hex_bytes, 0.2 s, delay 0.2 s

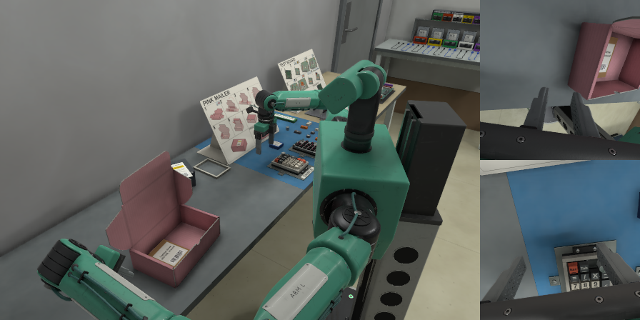R 104 723 1307, 1 100 0, 56 0 83, 95. L -283 684 565, 25 84 48, 38 -55 74, 30. Base. Camera 812, 0 52 86, 100 0 0

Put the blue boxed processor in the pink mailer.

88BA4C8398027F9810241800800800800800800B9C800800800
